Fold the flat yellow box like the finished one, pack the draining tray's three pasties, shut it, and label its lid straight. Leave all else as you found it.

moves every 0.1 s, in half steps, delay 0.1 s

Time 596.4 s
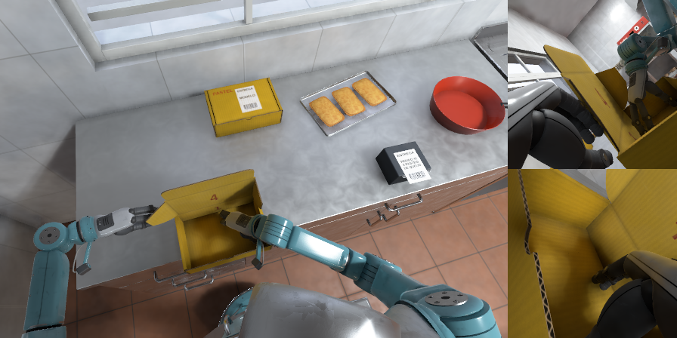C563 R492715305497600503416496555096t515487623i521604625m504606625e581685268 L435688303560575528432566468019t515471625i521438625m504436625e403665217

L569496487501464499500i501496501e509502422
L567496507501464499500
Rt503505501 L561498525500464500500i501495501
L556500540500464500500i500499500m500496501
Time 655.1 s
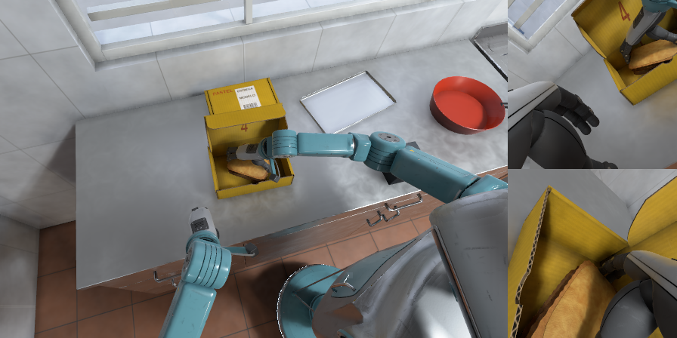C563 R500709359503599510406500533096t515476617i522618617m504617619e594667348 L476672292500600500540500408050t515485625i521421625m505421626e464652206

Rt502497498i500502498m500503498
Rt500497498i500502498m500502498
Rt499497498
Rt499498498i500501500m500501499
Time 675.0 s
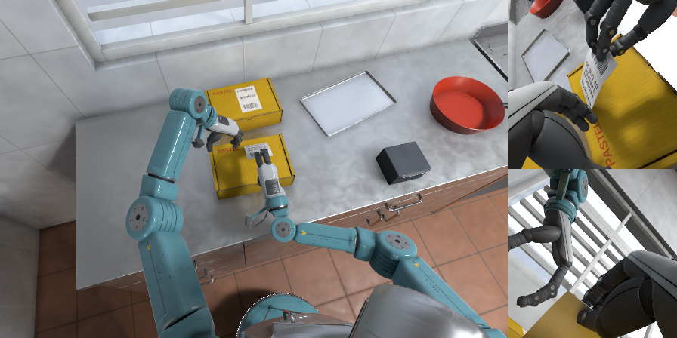C563 R507679350480538590492407537000t515541623i521551625m504552624e590680280 L480684362481598492410479463062t515492625i521415625m504415625e449649293

R501546496500492500500t501510496m501494497 L530510506
R502542491 L556518513
R504542490 L566524514
R504540490 L563526514
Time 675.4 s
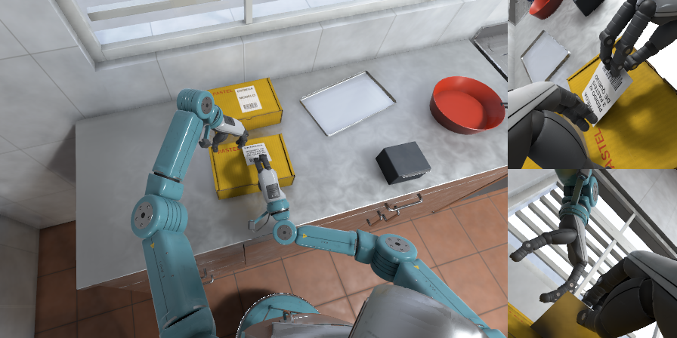C563 R507688349476538589490407536000t515540623i521551625m504551624e592683278 L485686363481598492409479463062t515492625i521415625m504415625e453650295

R501524493 L546534509
L529540507
L513536504
L504528501
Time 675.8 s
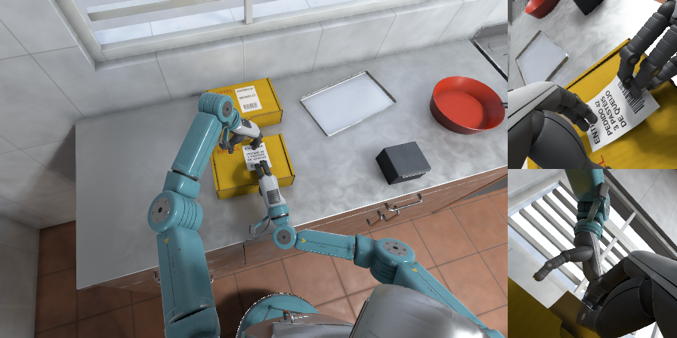C563 R508693348476538589491407536000t516540623i521551625m505551624e591685276 L495692365480598492410479463062t515492625i521415625m504415625e460652297

hold
hold
R499500501499500499500 L497500497i500497501m500497501
R499500504496500499500 L498490490m500496501
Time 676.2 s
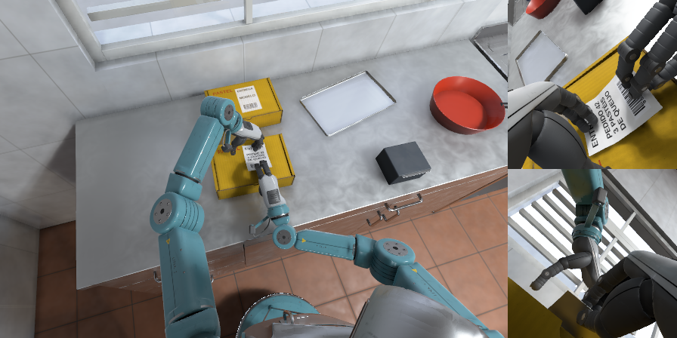C563 R508693348476538589490407536000t516540623i521551625m505551624e591685276 L497694365482598493409480463060t515492625i521417625m504417625e460654297

R499498507496500499500 L503488473
R499496507496500499500t500508498i499495498m500496498 L507494460m500499500
R499496504493500499500t500503499i500498499m500499499 L505516467i500501500m500501500
R499494504489500498500t500499500i500501500m500501500 L503532484
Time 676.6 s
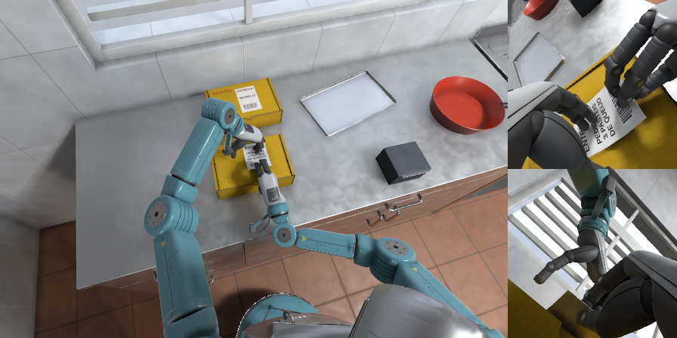C563 R508693349476540588490408539000t516540623i521551625m505551624e591684277 L497693360481598492410479463064t515492625i521414626m504414626e456655295

R500492506490500496500i500501500m500501500e505488510 L500530494
R499490501490500496500t500500499i500502500m500502500e506486511 L496526496i501499500
R500492497484500497500t500501499i500503500m500503500e508482515
R501494493478500494500t500498498i500508500m500508500e512478519 Li501497500m500499500
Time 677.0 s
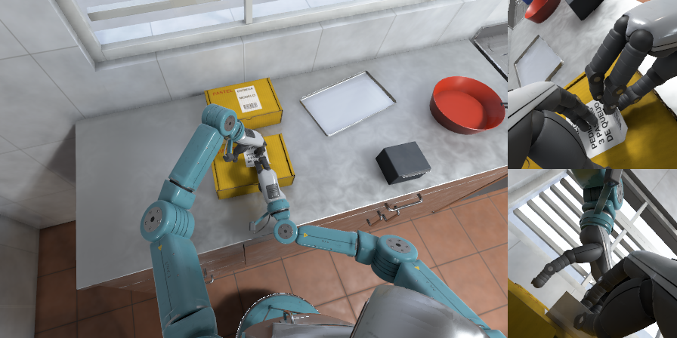C563 R507692350477547585488412546003t516534625i521552625m505552624e592682278 L498695359483598494409482462061t515492625i520417625m504415625e454658293

R501494490473500491500t499496499i500510501m500510501 Li502496500
R501494487470500492500t499496499i500509501
R502492486467500492500t499498499m500505501e506480514
R502494486467500492500t499499499e505468521 Li500495500
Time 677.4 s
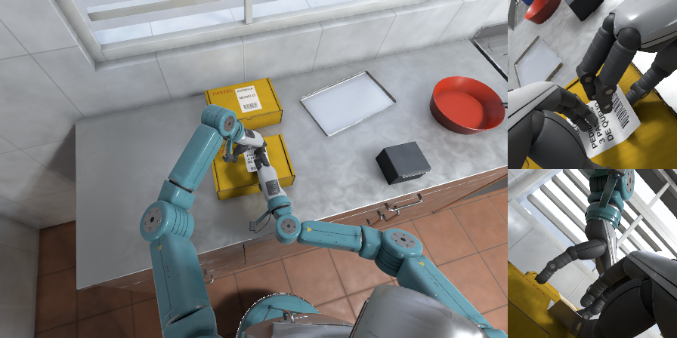C563 R508692348480563575484422561020t516527624i521562625m505562624e594679281 L498695359483598493409482463061t515492625i522417625m504416624e454658293

R502492483466500490500i500501500e504456525 Lm500498501
R500490479466498490500m500501501e503452527 Li498494501m499497502
R500486476469498493500t498500500e503450527
R502482474473498494500e503448524 Lm499496502
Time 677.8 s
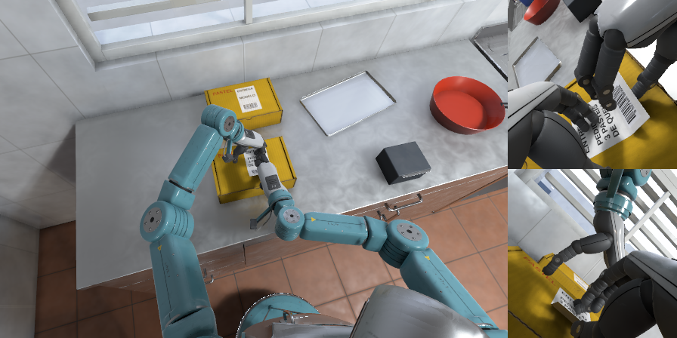C563 R509692345485580559479440577022t515527624i521564626m505564625e594671286 L498695358483598493409482463061t515492625i523416625m505417624e454658293

R509474473t500502501e511452521 Li498494500m499496501
R517468469494498497500t501498501i500505500m500504500e522468515 Li498495500m500496501
R538470470500492500500t501492500i500510500m500510500e553486510 Lm500495501
R558474477504484501500t500487500i500515500m500515500e584494503
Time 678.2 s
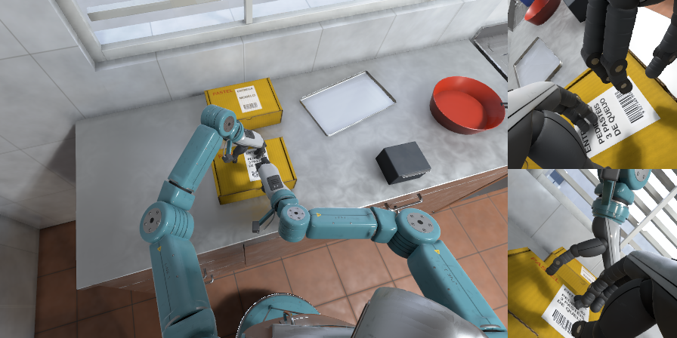C563 R511687338486586549477449583023t515527625i521565626m504565626e597662290 L498694358483598493409482463062t515492625i521414626m504416625e454658293

R574482484507478504500t500484500i500516500m500516500e609496496
R582484488509476505500e621492486 Lm499495501
R584486487509476502500 Li499497500
R579484488509476502500 Lm499494501
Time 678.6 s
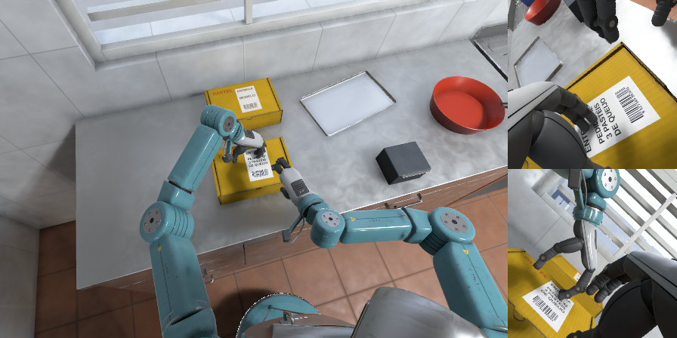C563 R524682333477583550467445576056t515512625i521582626m504582626e618661289 L498694358484598493409482463063t515492625i521414626m504416625e454658293

R549492493506484503500 Li499498500
R518498501
hold
hold
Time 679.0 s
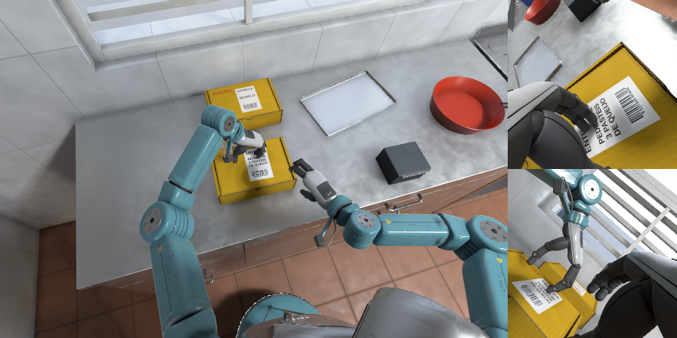C563 R535680331470580551459441569060t515509625i521584626m504584626e633660285 L498694358483598493409482463062t515492625i521414625m504416625e454658293

Lm500493501
Li500499500
hold
R499504507
L496524502m499493500
R497504506 Lm499492500
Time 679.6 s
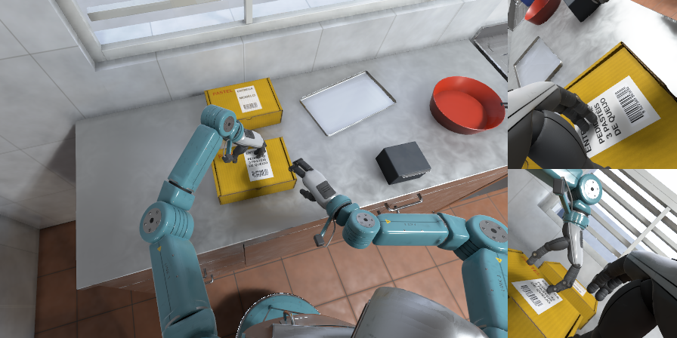C563 R535680331470581551459441570060t515509625i521584626m504584626e633660285 L498695358483598494409482463063t515492625i521414625m504416625e454658293

Li499500500
hold
R500502503 Lm500494501
L497516497
L499500489497496506500
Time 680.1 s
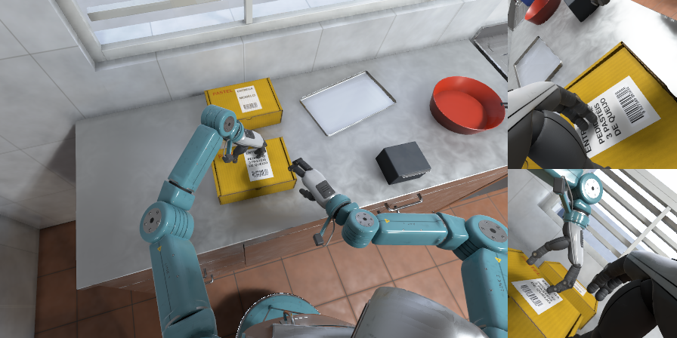C563 R535680332470581551459441570060t515509625i521584626m504584626e633660285 L498695358483598494409482463063t515492625i521414625m504414625e454658293

R504498501t500496500i500504500m500504500 L507488469i500501501m501495502
R517488496t500491500i500510500m500510500 L516488431e458504478
R522482493t500486500i500514500m500515500 L520496418497498503500i501501500m501503500e455514470
R515488495t500483499i500516499m500517500 L513516441m500506499e472518477
